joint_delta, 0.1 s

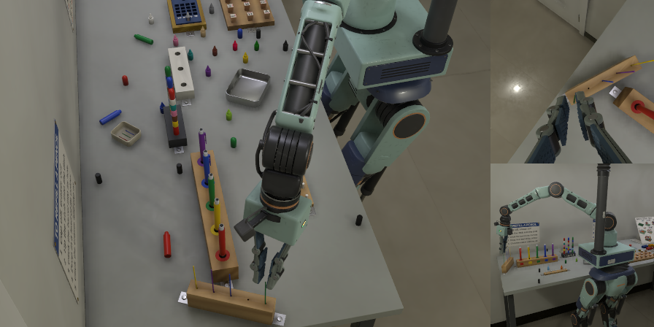R joints -52 56 8 62 -10 51 13, 424 576 944, 13 15 -98, 75 -66 0, 14. Torso joints 397. Base. Camera 600 1131 1921, -16 -63 -76, -97 24 0

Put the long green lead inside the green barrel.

R500507499505499487501500 B500500500
